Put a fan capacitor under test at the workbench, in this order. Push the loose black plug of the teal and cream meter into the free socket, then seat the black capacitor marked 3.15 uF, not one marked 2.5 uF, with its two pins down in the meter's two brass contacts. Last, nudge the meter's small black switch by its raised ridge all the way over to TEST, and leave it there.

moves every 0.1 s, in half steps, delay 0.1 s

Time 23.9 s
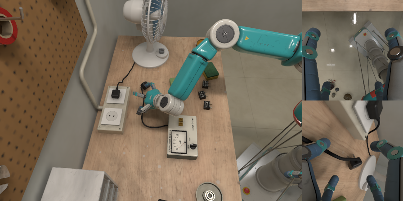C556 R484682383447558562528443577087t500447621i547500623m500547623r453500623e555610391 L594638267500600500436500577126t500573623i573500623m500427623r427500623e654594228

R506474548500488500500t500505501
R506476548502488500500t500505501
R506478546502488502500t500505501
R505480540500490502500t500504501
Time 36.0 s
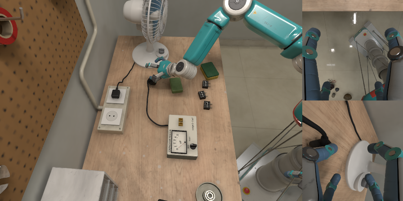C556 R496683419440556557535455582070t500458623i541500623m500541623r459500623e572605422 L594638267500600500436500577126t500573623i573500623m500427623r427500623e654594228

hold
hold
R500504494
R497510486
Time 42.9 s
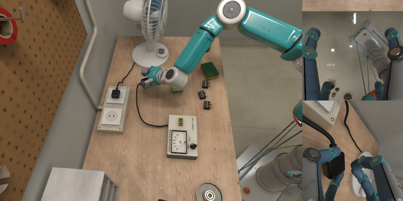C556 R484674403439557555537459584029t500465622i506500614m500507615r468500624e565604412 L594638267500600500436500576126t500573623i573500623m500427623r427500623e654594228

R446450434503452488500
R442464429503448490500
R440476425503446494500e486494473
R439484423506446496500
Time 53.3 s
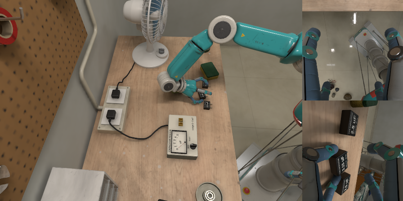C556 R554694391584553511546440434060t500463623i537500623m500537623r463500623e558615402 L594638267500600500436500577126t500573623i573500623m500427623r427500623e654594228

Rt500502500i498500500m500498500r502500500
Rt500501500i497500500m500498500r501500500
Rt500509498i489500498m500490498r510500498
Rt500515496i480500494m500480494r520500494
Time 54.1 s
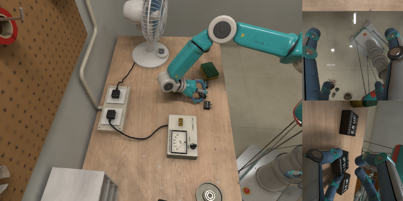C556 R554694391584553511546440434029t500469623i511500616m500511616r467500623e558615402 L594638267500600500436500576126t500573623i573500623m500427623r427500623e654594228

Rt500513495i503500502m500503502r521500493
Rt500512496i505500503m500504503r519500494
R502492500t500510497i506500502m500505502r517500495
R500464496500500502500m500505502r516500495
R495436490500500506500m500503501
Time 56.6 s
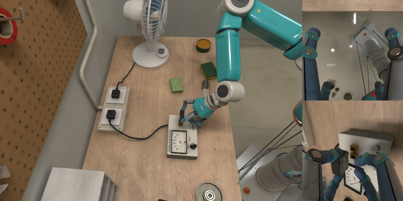C556 R529678349447585504553537424032t500468623i513500617m500513617r467500623e566597409 L594637267500600500436500577126t500573623i573500623m500427623r427500623e654594228

hold
R500510500498496496500t500511497i503500501m500503501r517501495
R500520500495492492500
R500522502496494494500t500512496i501500500m500501500r518501494
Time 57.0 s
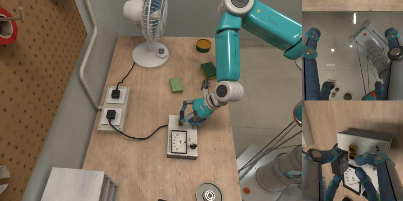C556 R529681348450586501557534425035t500468623i516500618m500516618r468500623e566598410 L594638267500600500436500576126t500573623i573500623m500427623r427500623e654594228

R502516500498498496500
R502514500t500513496i498500499m500498499
R502510500r519501494
R500506502t500514495i497500499m500497499r520501493
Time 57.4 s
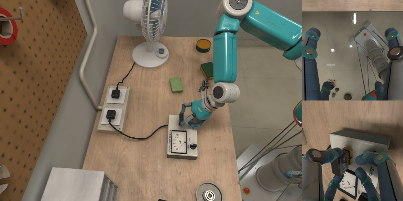C556 R529684348451587500558533425034t500468623i515500618m500515618r468500623e565599409 L594638267500600500436500576126t500573623i573500623m500427623r427500623e654594228

Ri498500499m500498499
R502500502i499500500m500499500
hold
R500498500500500500500t500512496i501500501m500501501r519501494
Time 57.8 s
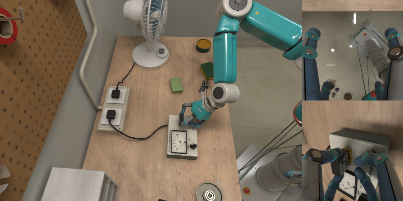C556 R529684348450587500558533425032t500468623i513500617m500514617r467500623e565599409 L594638267500600500436500577126t500573623i573500623m500427623r427500623e654594228

hold
R500498502
hold
Rt500511497r516500495
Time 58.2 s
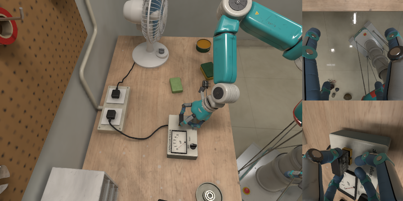C556 R529684348450587500558533426033t500468623i514500618m500514618r467500623e565599409 L594638267500600500436500577126t500573623i573500623m500427623r427500623e654594228

Rt500505499r507500499
Rt500499500r499500500
Rt500498500i502500500m500502500r498500500
Rt500497500i504500501m500504501r498500500
Rt500497500i505500501m500505501r497500500
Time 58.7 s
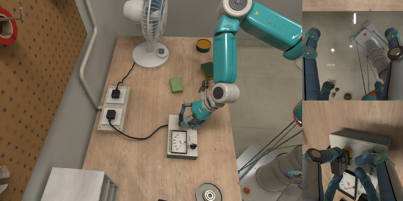C556 R529684348450587500558533425036t500466623i515500618m500515618r464500623e565599409 L594638267500600500436500577126t500573623i573500623m500427623r427500623e654594228

Rt500497500
hold
Rt500501500i509500502m500509502r500500499
Ri513500503m500513503r502500500
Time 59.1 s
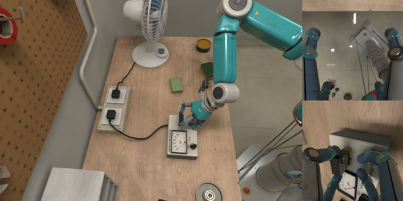C556 R529684348450587500558533425043t500463623i519500619m500519619r462500623e565599409 L594638267500600500436500577126t500573623i573500623m500427623r427500623e654594228

Ri513500503m500513503
Ri510500502m500510502
hold
Ri503500501m500503501
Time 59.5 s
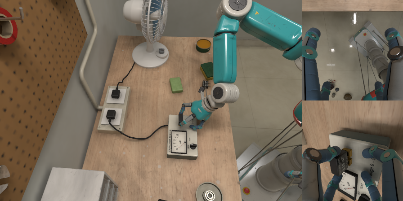C556 R529684348450587500558533425055t500464623i532500622m500532622r464500623e565599409 L594638267500600500436500577126t500573623i573500623m500427623r427500623e654594228

hold
R502496500t500498500i503500500m500503500r498500500
R510474497502494498500i503500500m500503500
R519448492508486495500
R519444482517468489500
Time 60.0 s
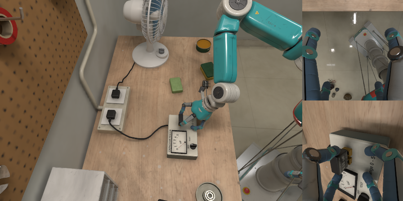C556 R530681348451587500560534428060t500463623i536500623m500536623r463500623e567598411 L594638267500600500436500576126t500573623i573500623m500427623r427500623e654594228

R512456471524450480500
R505472461526440478500
R502480456526436478500e485480461
R502486456524434476500e482482453
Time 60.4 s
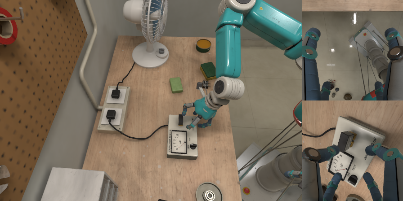C556 R532673341464593500586533461061t500462623i537500623m500537623r462500623e565594405 L594638267500600500436500576126t500573623i573500623m500427623r427500623e654594228

R500488456520432476500e482490453
R500492456516430477500e482496455
R500496456512430477500e482502453
R501500458510432477500e482506453
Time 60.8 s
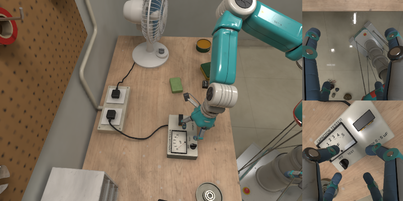C556 R532672331482598500597518513061t500462623i537500623m500537623r462500623e561593395 L594637267500600500436500577126t500573623i573500623m500427623r427500623e654594228

R501504460508432479500e482510453
R499508466505438482500
R500514474501450484500
R501510486499468490500
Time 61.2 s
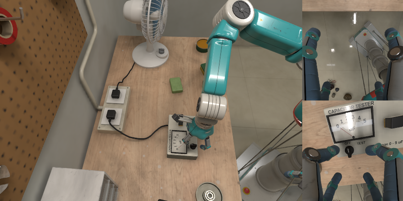C556 R532674323497600500582502557061t500462623i537500623m500537623r462500623e557596386 L594638267500600500436500576126t500573623i573500623m500427623r427500623e654593228

hold
hold
R502514504t500502500i498500500m500498500r502500500
R500534504500502502500t500511500i490500500m500490500r511500500
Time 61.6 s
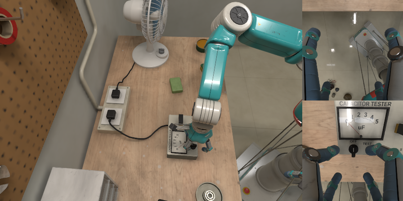C556 R532676321500600499576500564061t500463623i537500623m500537623r462500623e557597385 L595637267500600500436500576126t500573623i573500623m500427623r427500623e654593228

R500538504t500512500i489500500m500489500r512500500
R500530502t500512500i489500500m500489500r512500500
R502524502t500512500i489500500m500489500r512500500
R502522502t500512500i489500500m500489500r512500500
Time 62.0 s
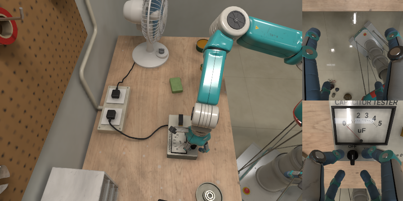C556 R532683322500600500577500564038t500475623i526500623m500526623r474500623e556600384 L594638267500600500436500576126t500573623i573500623m500427623r427500623e654593228

R500512500t500510500i489500500m500489500r512500500
R500502500500504500500t500505500i495500500m500495500r506500500
R502498500500520500500t500503500i495500500m500495500r505500500
R502496502500540500500t500502499i498500499m500498499r503500498
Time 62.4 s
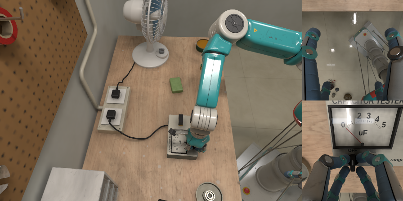C556 R532686322500600500579500562017t500486623i516500623m500517623r485500623e555601383 L594638267500600500436500577126t500573623i573500623m500427623r427500623e654593228

R502496502500562500500t500506497i492500497m500492497r508500496e502492494
R502496502500580500500t500509495i489500494m500488494r511500494
R502496502500586500500t500508496i492500496m500490495r508500496
R502496504500586500500t500508496m500489495r507500497
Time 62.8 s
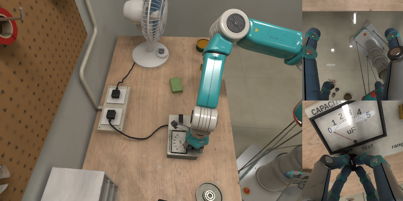C556 R532686322499600500599501517015t500487623i512500621m500515623r490500621e556599383 L594638267500600500436500577126t500573623i573500623m500427623r427500623e654594228

R502496504500572500500t500509496i493500496m500488494r509500496
R502496502500556500500t500510495i491500495m500487493r510500494
R500496502500540498500t500511494i489500494m500485492r512500493e502492494
R502496502500526498500
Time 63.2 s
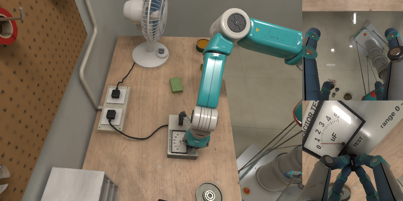C556 R532686322499600500595500468014t500487623i511500621m500514622r490500621e556598382 L594638267500600500436500577126t500573623i573500623m500427623r427500623e654594228

R502496502500512500500t500507496i494500497m500490495r507500496
Rt500507496i492500496m500489494r508500495
Rt500506497i494500497m500491495r507500496
hold
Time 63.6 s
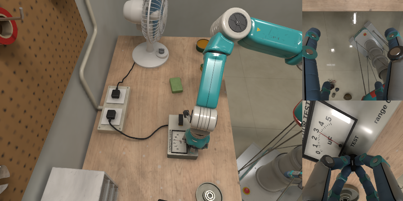C556 R532686322500600500592500460013t500488622i511500621m500514622r490500621e556598382 L594638267500600500436500577126t500573623i573500623m500427623r427500623e654594228

hold
Rt500505498i495500498m500493497r506500498
Rt500502499i498500499m500498499r502500499
Rt500499500i501500500m500501500r499500500
Rt500498500i502500500m500502500r498500500
Rt500497500i503500500m500503500r497500500
Rt500496500i504500500m500504500r496500500
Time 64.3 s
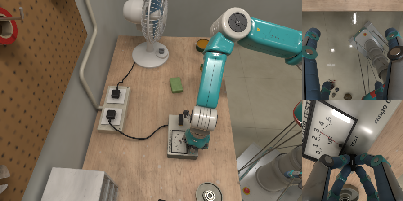C556 R532686322500600500592500460018t500485623i514500621m500517623r488500621e556598382 L594638267500600500436500576126t500573623i573500623m500427623r427500623e654594228

Rt500496500i504500500r496500500
Ri502500500m500501500
Rt500498500i502500501m500501500r496500501
Rt500498500i503500501r496500501
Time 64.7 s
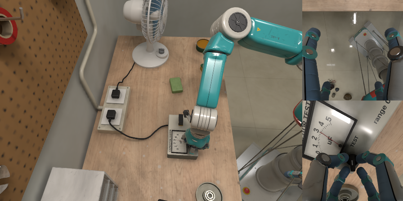C556 R532686322500600500592500460025t500481623i517500622m500519623r483500622e556598382 L594638267500600500436500576126t500573623i573500623m500427623r427500623e654594228

Rm500501500r496500501
Ri503500501r497500501
hold
hold
R502470502t500491500i509500500m500509500r491500500
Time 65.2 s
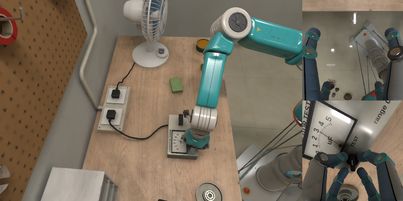C556 R532685322500600500592500460027t500480623i520500623m500520623r480500623e556598382 L594638267500600500436500577126t500573623i573500623m500427623r427500623e654594228

R502444502t500484500i516500500m500517500r483500500
R507426509t500485500i515500500
R512420519
R516422529
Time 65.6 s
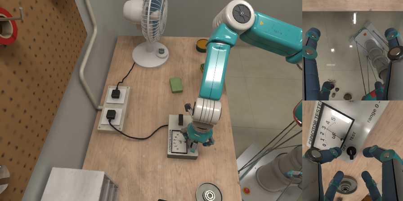C556 R533672324500600500592500460058t500464623i535500623m500535623r465500623e559592387 L594638267500600500436500576126t500573623i573500623m500427623r427500623e654594228

R519428537
R519440535502500500500
R516456529
R509474517
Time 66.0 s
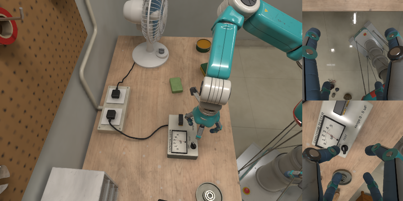C556 R537659330500600500592500460060t500463623i536500623m500537623r463500623e563589396 L594638267500600500436500576126t500573623i573500623m500427623r427500623e654594228

R504490506500500500500
hold
R500498500
hold
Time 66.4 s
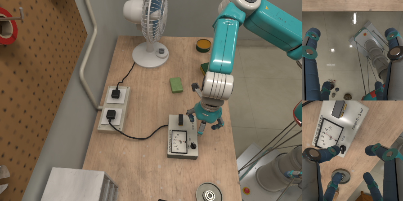C556 R537658331500600500592500460060t500463623i536500623m500537623r463500623e563589397 L594638267500600500436500577126t500573623i573500623m500427623r427500623e654594228

hold
hold
hold
hold
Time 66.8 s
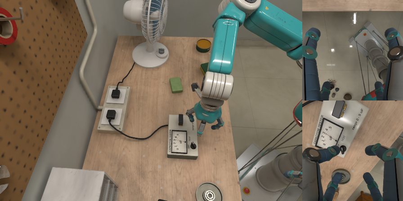C556 R537658331500600500592500460060t500463623i536500623m500537623r463500623e563589397 L594638267500600500436500577126t500573623i573500623m500427623r427500623e654594228

hold
